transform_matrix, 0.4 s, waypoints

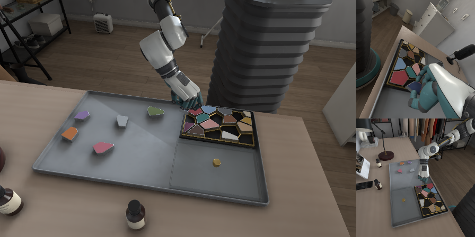R 324 -383 61, 0 0 -100, 53 85 0, 15, tips 17 26 107, 17 66 108, 6 45 62, -10 42 56, -22 42 51. Base. Camera 860 -500 544, -71 12 -70, 12 99 5
matrix: -0.847 0.532 -0.002 0.324 0.532 0.847 -0.002 -0.383 0.000 -0.003 -1.000 0.061; gripper: 0.015; thumb: 0.017 0.026 0.107; index: 0.017 0.066 0.108; middle: 0.006 0.045 0.062; ring: -0.010 0.042 0.056; little: -0.022 0.042 0.051
base: 0.000 0.000 0.000

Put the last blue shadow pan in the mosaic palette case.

matrix: -0.974 0.227 -0.001 0.334 0.227 0.974 -0.003 -0.368 0.000 -0.003 -1.000 0.049; gripper: 0.000; thumb: 0.017 0.031 0.104; index: 0.018 0.059 0.105; middle: 0.006 0.044 0.063; ring: -0.010 0.042 0.057; little: -0.021 0.041 0.052
base: 0.000 0.000 0.001
